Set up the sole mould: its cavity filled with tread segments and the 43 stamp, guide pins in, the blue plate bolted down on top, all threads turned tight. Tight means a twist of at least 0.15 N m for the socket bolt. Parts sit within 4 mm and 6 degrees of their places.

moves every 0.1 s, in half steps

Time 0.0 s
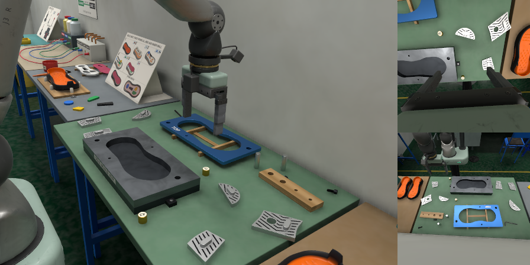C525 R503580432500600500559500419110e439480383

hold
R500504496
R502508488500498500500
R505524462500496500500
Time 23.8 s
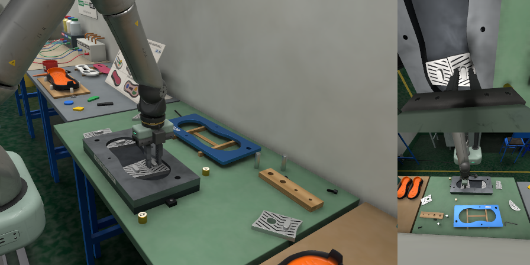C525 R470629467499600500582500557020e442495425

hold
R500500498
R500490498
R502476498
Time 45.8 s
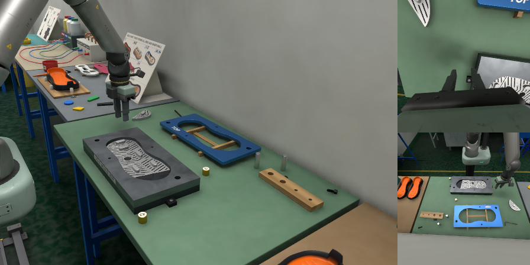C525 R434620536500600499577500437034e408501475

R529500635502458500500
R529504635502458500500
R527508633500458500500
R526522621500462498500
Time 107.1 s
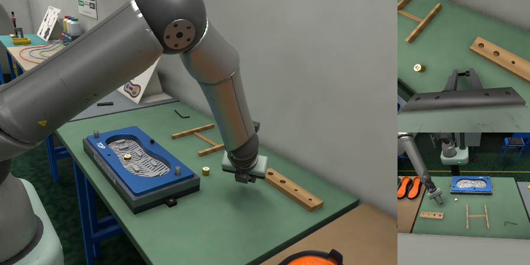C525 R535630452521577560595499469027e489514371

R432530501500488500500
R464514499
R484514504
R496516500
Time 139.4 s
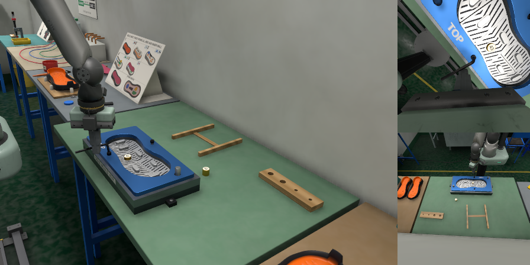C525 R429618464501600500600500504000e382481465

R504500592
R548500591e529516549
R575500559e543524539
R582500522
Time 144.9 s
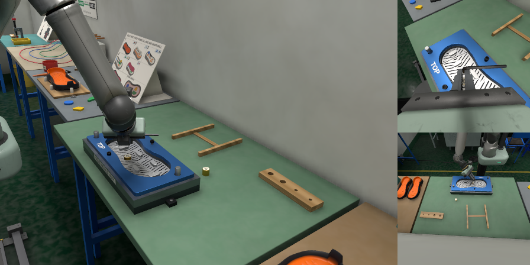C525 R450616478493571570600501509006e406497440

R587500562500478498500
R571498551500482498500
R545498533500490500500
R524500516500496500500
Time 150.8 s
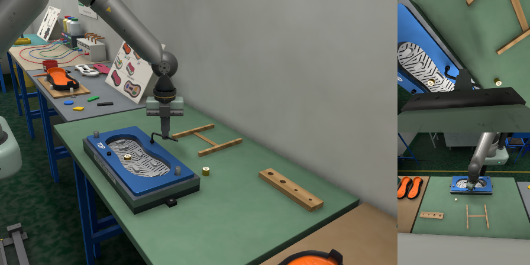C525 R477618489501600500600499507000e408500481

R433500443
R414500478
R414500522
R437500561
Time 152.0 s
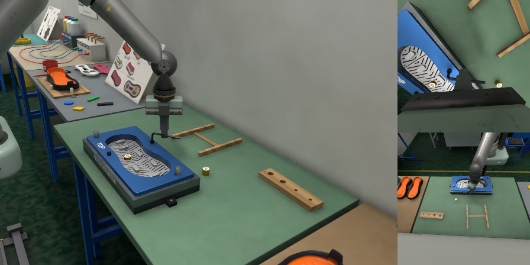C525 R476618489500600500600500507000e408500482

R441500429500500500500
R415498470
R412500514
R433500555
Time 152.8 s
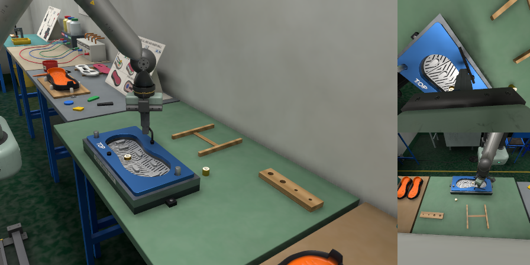C525 R462618499500600499600500507000e399495486

R586500492
R569500447
R538500419
R490498412
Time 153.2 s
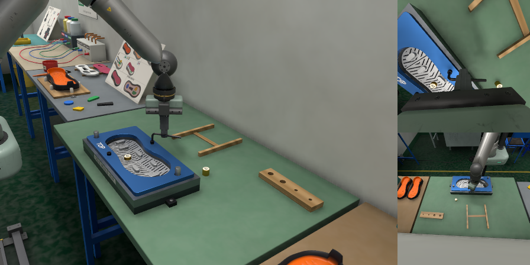C525 R476618490500600500600500507000e408500483

R447500425
R419500464
R412500506
R429500551
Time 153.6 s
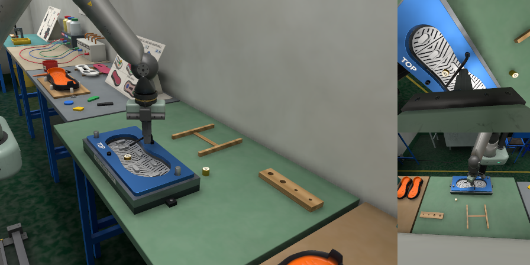C525 R461618482501600500600499507000e400492477

R460500579
R508502586e499516548
R550500577
R579500542
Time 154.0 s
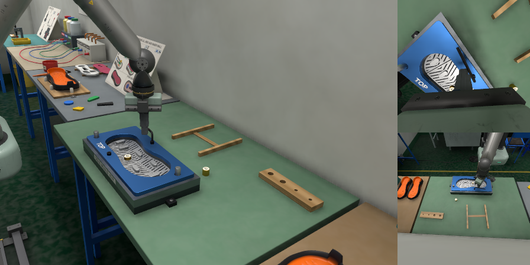C525 R461618499500600499600500507000e399495486

R588500500
R573500453
R542500421
R494500410
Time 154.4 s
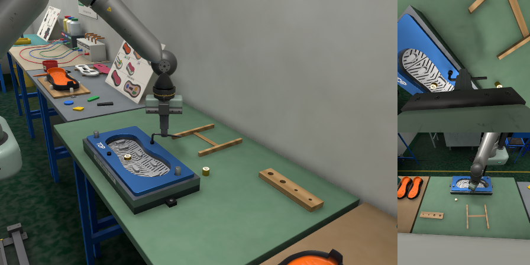C525 R476618494500600499600500507000e408500483

R452500421
R423500458
R414500498
R427500545
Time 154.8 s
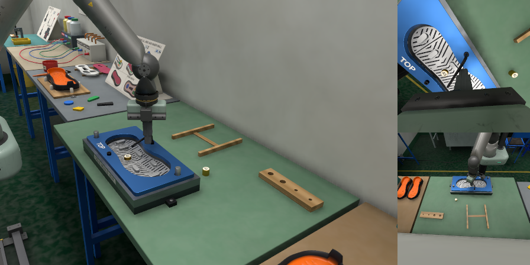C525 R464618481500600500600500507000e400493477

R452500577
R500500594e497512550
R546500591e521530552
R573502561e539540537
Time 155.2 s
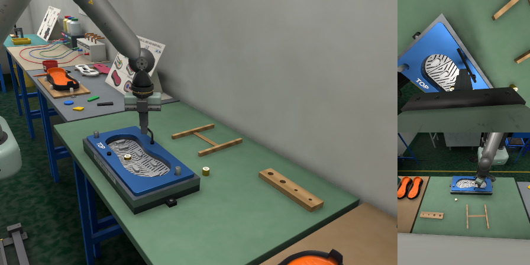C525 R461617500500600499600500507000e398495486

R580500522
R568498483
R549500459
R527500455
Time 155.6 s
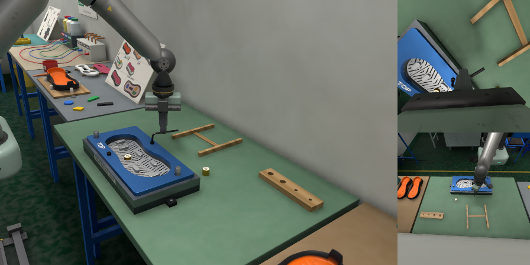C525 R475618498500600500600500507000e407501486

R511500462
R503500474
R500500480
R500502486
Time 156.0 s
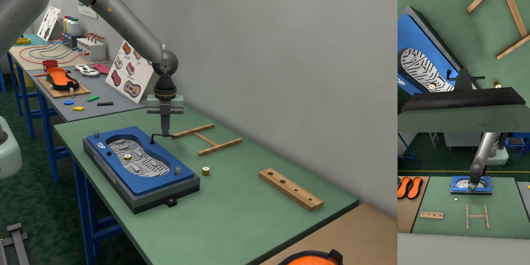C525 R477617493500600500600500507000e408501483

hold
hold
hold
R500500500
R498498506
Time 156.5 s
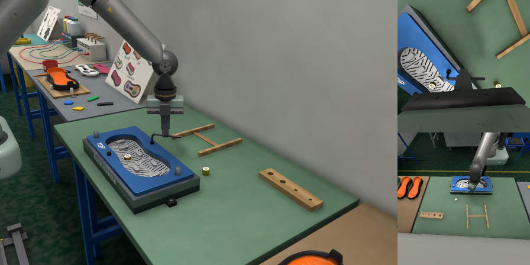C525 R477617493500600500600500507000e408501483

R496490506502500500500
R494476502508500500500
R490466492522502500500
R484464486536504503520
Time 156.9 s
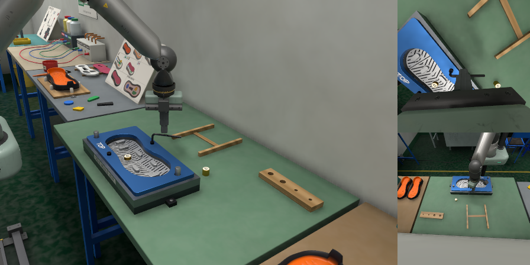C525 R475613493500600508600499507000e406497479

R478474480546506503500
R476488478552506503500
R474496475556506503500
R476500476556506501500e512508410
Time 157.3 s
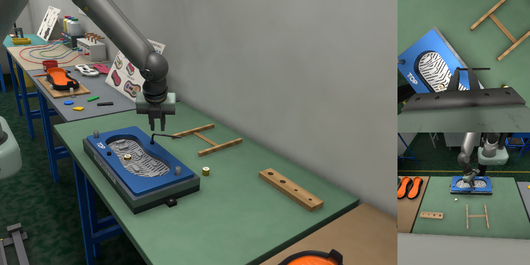C525 R470609488499590544600500502020e405494458

R478514478550506499500
R482526482542504499500
R488524488528502501500
R494512494514502500500
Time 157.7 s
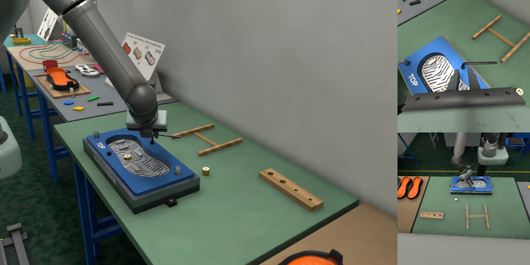C525 R467613484501573568600499498020e410499444

R498504500506500500500
R500502498
hold
hold
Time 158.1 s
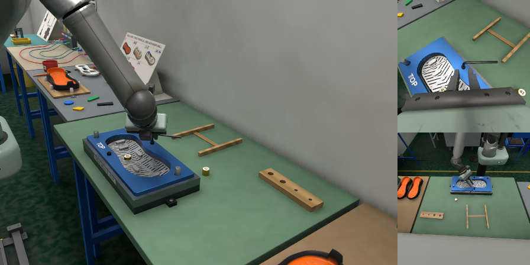C525 R466614484501571570600500498020e410500442

R500510510
R500520520
R500524524
R498522522
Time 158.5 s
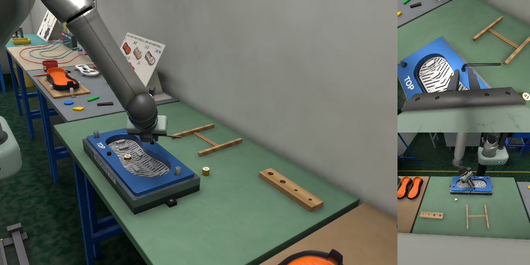C525 R466617487501571570600500499020e413502443

R498516516502502502500
R500508510
R500504504500500500500
R500502502
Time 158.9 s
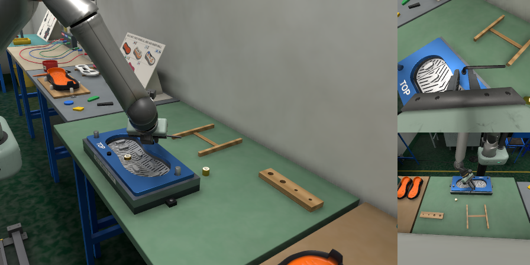C525 R466620490501570571600500498020e414504443

hold
R500500500500500500480
R500500500
hold
hold
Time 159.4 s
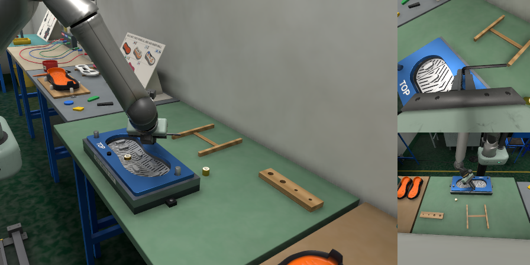C525 R466620490501571571600500498006e414504443

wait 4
R500498500
R500494500
R500488500
R500484502
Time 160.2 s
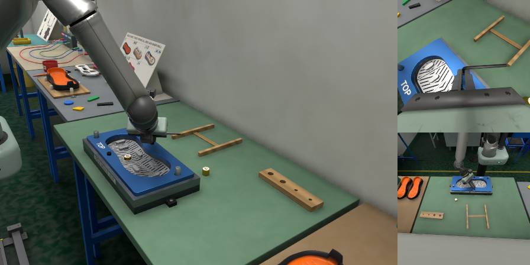C525 R466618490501571571600500498006e413503443

R502490508496496500500
R502496518490488500500
R505502544476470498500
R511506570464452493500
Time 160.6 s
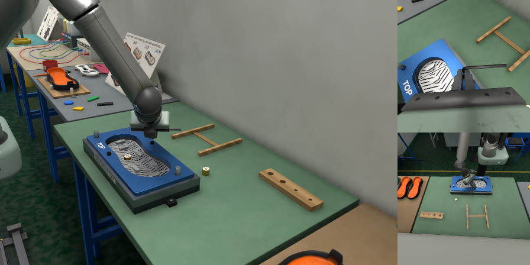C525 R467617494494577564600500509006e414502450

R516508592452440489500
R520508600448432481500
R524506606449428473500
R528504607453428465500
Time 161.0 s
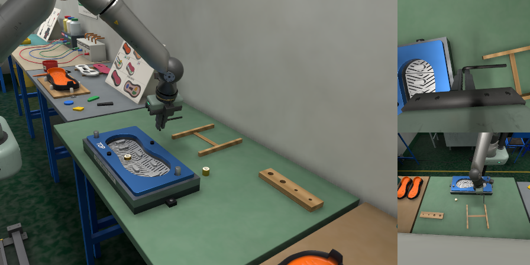C525 R470619513482593531586500550006e415505478

R534502611459428459500
R536500613463428453500e462526619
R538500615471428449500e452522609
R538498619479428446500
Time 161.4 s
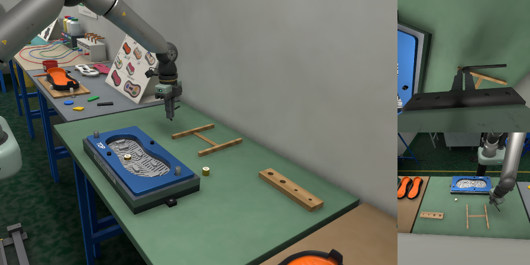C525 R478619540511599495541500591006e407511503

R542498621485428442500
R542500625493428442500
R538514627501430442500
R534534621507434446500
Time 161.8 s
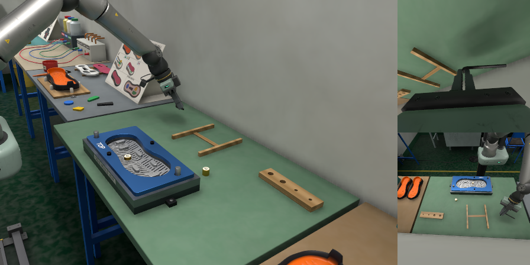C525 R487620567552585506488500599006e398517520

R522554596509448460500
R513562564511464472500
R507548532506480484500
R504530510502492494500
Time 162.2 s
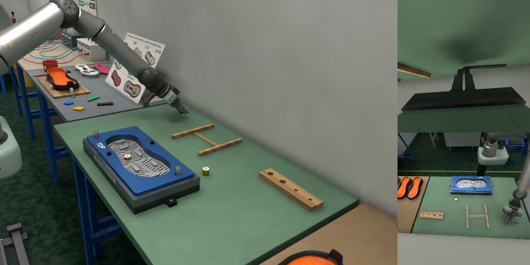C525 R490631583565571527461500592006e391531534

R504520498
R502518498
R500514500
R500510498
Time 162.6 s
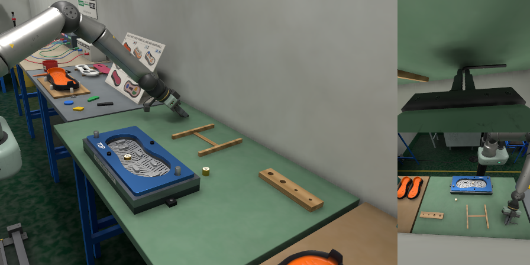C525 R491635583565571528460500592006e391534535

R500506500
hold
hold
hold
R500502498500500500514
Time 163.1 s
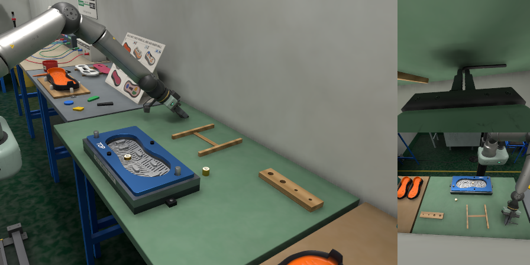C525 R491636583565571528460500592006e391535536

hold
hold
hold
R498496502
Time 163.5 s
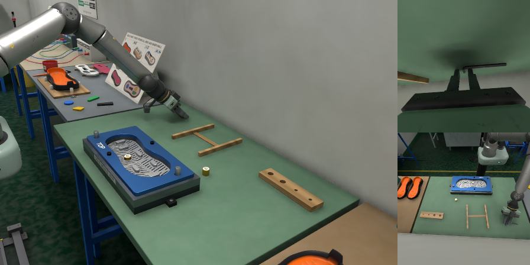C525 R491636582565571528460500592020e391535536

R498488500
R490464492500500504500
R474432475496500510500
R447406453492500520540
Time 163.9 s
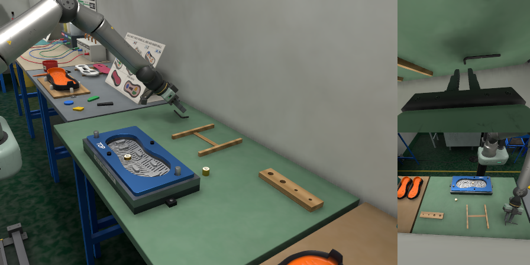C525 R486625579561575527460500592020e392525530

R415394428487500532540e519358366
R402400416483500536540
R402424420483498536530
R423454438487498530500
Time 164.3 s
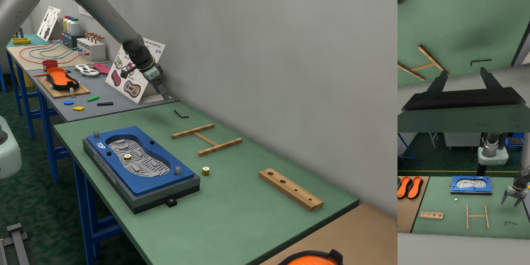C525 R467606562541589518460500591080e393499503

R453480461492500520500
R476496482496500512500
hold
hold
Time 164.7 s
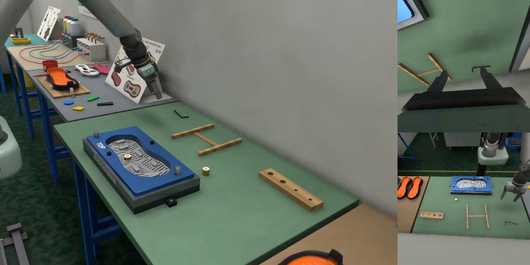C525 R462605558535592516459500591080e393495496

hold
hold
hold
hold
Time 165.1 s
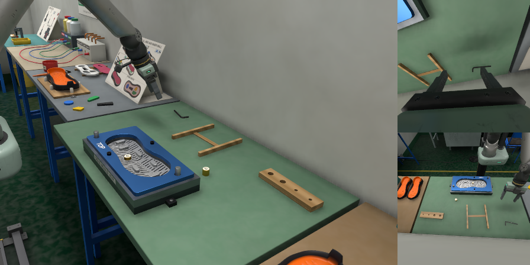C525 R462605558535592516460500591080e393495496

hold
hold
hold
hold
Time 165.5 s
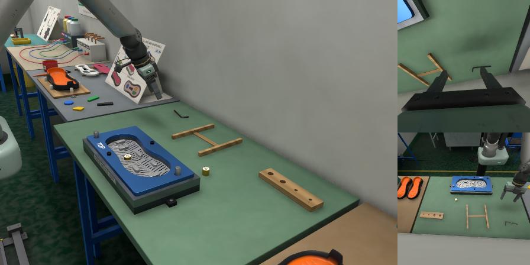C525 R462605558535592516460500591080e393495496

done
